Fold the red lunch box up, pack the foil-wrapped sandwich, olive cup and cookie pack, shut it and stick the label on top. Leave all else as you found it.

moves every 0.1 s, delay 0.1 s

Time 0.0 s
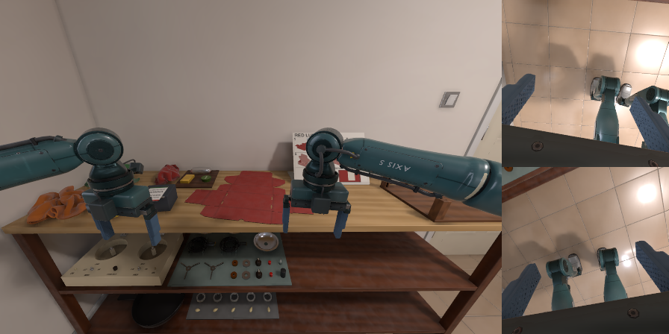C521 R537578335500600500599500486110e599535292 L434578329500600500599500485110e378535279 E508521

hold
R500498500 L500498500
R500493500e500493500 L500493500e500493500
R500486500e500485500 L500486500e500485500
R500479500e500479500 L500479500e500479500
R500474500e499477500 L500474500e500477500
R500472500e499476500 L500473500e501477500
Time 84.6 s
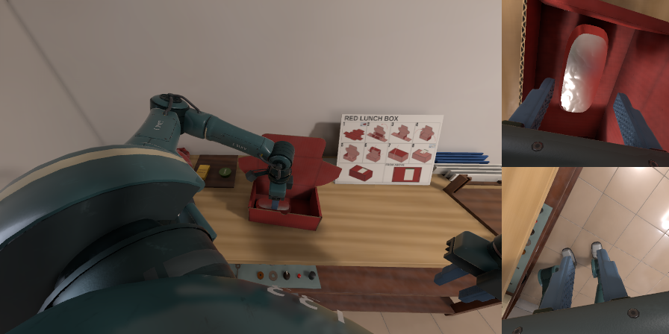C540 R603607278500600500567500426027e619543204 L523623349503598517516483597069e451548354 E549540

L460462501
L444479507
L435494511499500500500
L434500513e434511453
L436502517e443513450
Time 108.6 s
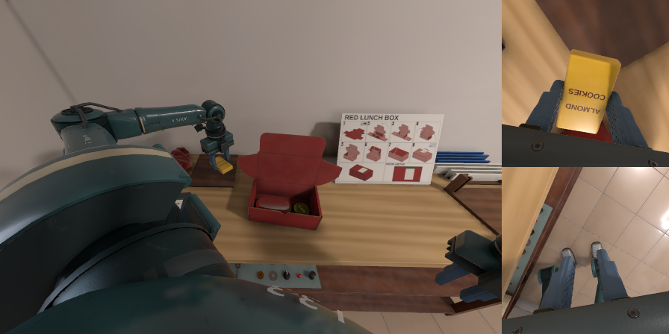C540 R603606278500600500567500426027e619543204 L474612378499600500568500573049e414548334 E549540

L518500442499461499500
L531501453499467500500
L547502465499476500500
L561503477499487500500
L565503485499495500500
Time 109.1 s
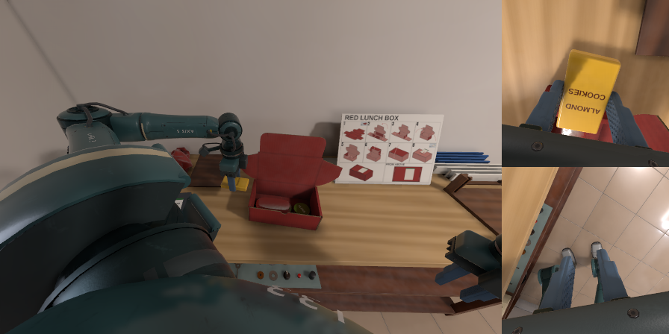C540 R603606278500600500567500426027e619543204 L491612355500600501519499598049e416548335 E549540

L567502489
L564502490e565489530
L551501492e550489519
L534501495e535495511
L516500498e516499504
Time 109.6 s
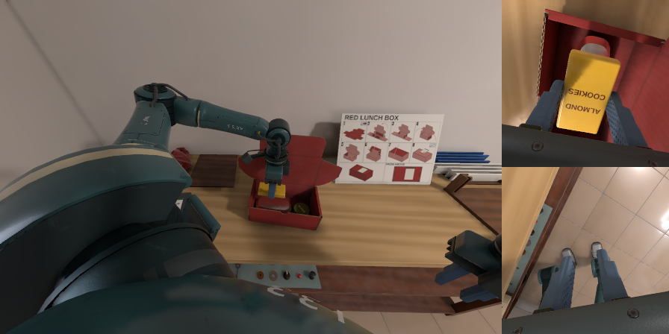C540 R603606278500600500567500426027e618543204 L521613349500600500517500599049e446542352 E549540

hold
hold
hold
hold
hold
L500500501
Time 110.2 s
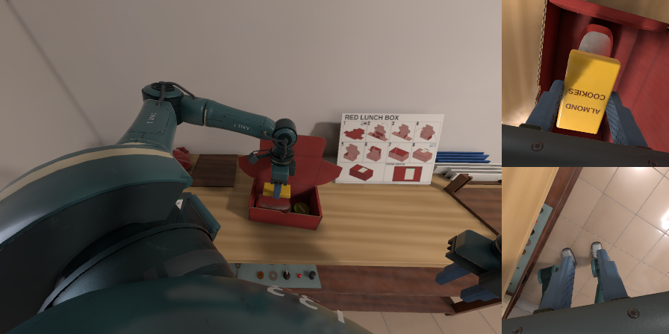C540 R603606278500600500567500426027e619543204 L524614348500600500517500599049e450542353 E549540

hold
hold
hold
L500513501
L500527503
L499535503
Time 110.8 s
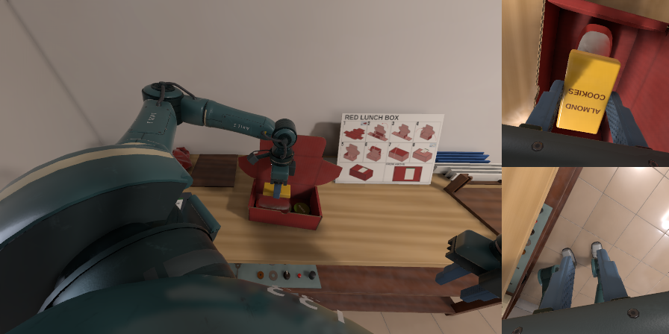C540 R603606278500600500567500426027e619543204 L524615349500600500517500599049e450542354 E549540

L500533503
L500525501
L500516501501499500512
L500508500
L500502500500500500500
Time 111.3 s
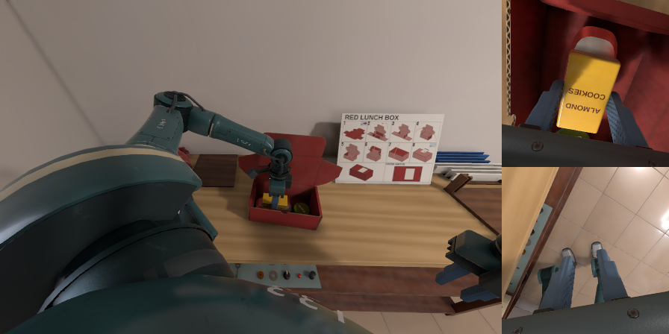C540 R603606278500600500567500426027e619543204 L524630350500600500517500599054e453547354 E549540

L500500500
L500498500
L500493500
L500485500
L500470499
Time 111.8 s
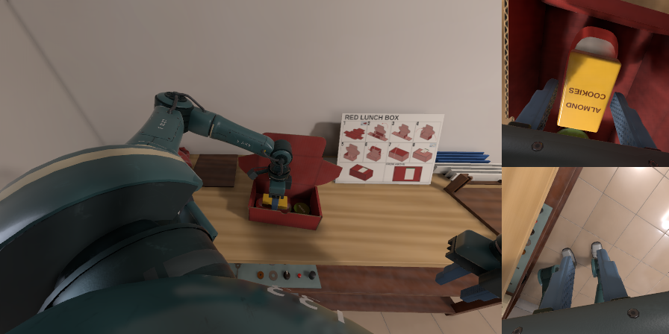C540 R603606278500600500567500426027e619543204 L524629350500600500517500599061e453547354 E549540

L499459496e491485498
L493457489
L486462480
L477472471
L474478468
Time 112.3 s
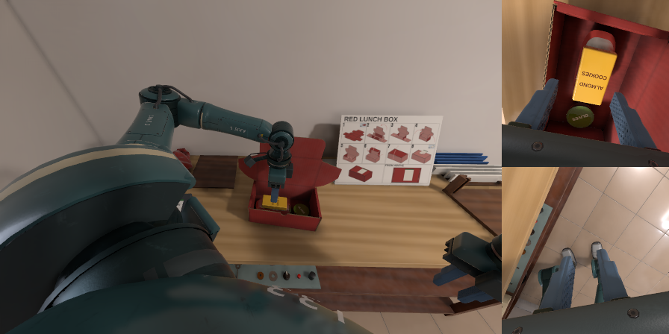C540 R603608278500600500567500426027e619544204 L521613345500600500517500599061e447543353 E549540

L477486473
L484491481
L492496491
L498499497
hold
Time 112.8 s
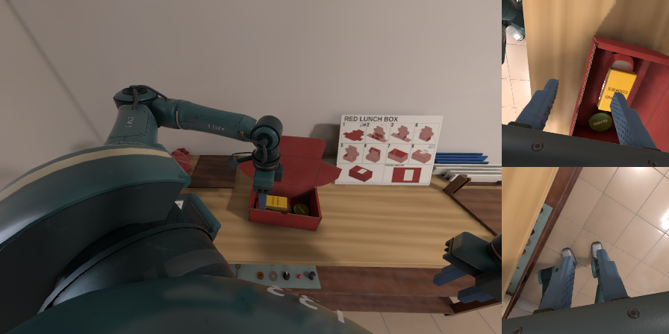C540 R603608278500600500567500426027e619544204 L511605334500600501517499599061e437543349 E549540

hold
B500500501
B501499506
B502498517
B503496530
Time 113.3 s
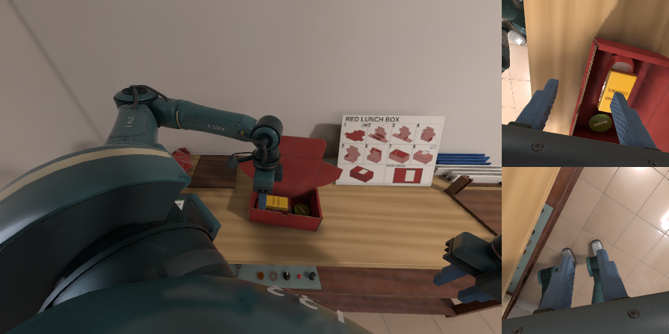C540 R603608278500600500567500426027e618544204 L511605334500600500517500599061e438543350 E549540

B503494543
B504492554
B506491563
B507490570
B507489576
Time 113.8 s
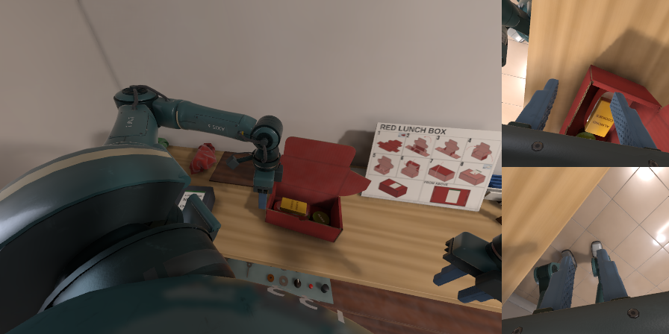C540 R603608278500600500567500426027e618544201 L511605334500600500517500599061e440543351 E549540

B507489579
B507489580
B508489580
B507489577
B507490570
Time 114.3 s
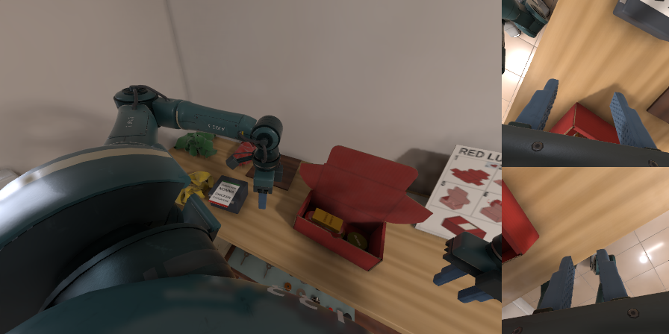C540 R603608278500600500567500426027e617544201 L511605334500600500517500599061e440543351 E549540

B506491563
B505492554
B503494544
B503496532
B502498519
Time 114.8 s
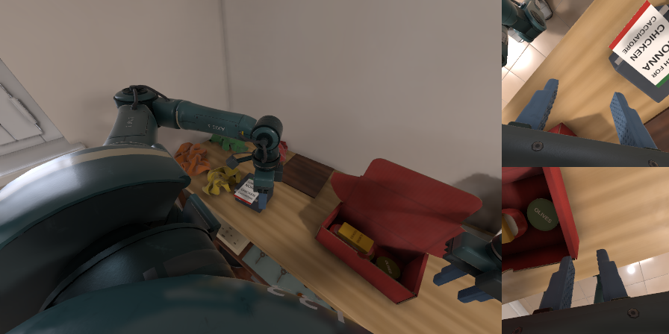C540 R603608278500600500567500426027e618544203 L511605334500600500517500599061e439543350 E549540

hold
hold
hold
hold
hold
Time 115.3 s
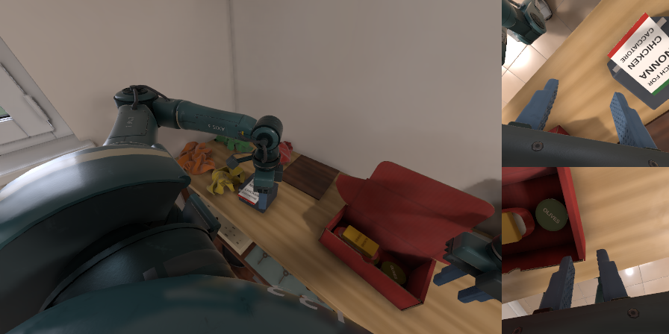C540 R603608278500600500567500426027e619544204 L511605334500600500517500599061e437543349 E549540

E496500
E476502
E446504
E415506
E400507
E407506
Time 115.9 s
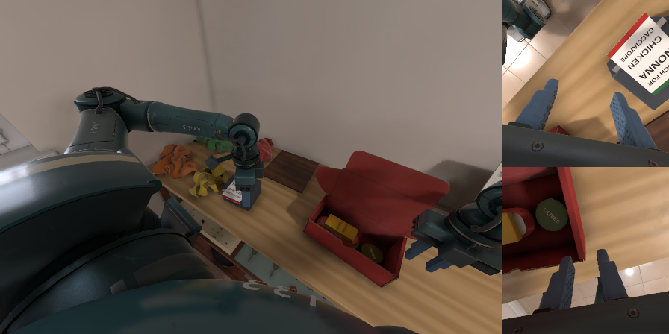C541 R594607295500600500578500438027e622544224 L494605334500600500500500600061e418542337 E539541

E435504
hold
hold
hold
hold
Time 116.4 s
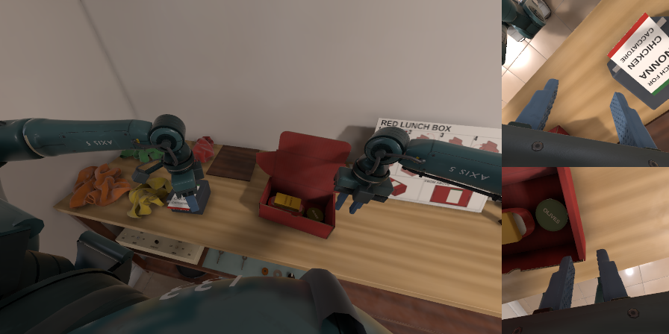C542 R568607322500600500594500467027e617543264 L460605326500600500467500594061e388542304 E520542

hold
hold
R501482503496513507500 L511499511502515498460
R503463507493526514500 L521497522504530496460
R504453510491532518500 L527496528505537495460
R504454509491533518500 L527496528506537495460
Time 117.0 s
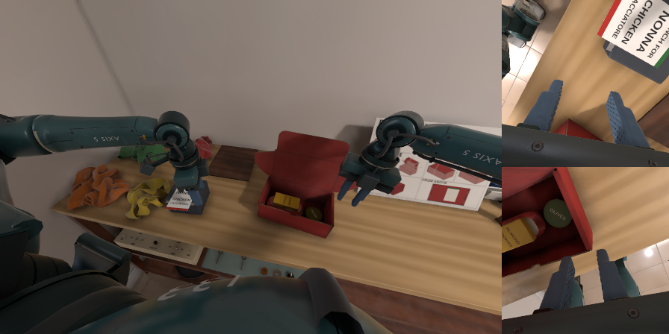C542 R568597324486599495584509446027e618542264 L465604332504600503493497600047e390542307 E520542

R502454508491533518500 L526496528506537495460
R503454508491533518500 L526496527506537495467e516497515
R503454509491532518500 L527496527506537495500e517497515
R503455511491532518500 L527496528506537495500e518497515
R502460519491532518500 L526496528505537495500e519499515
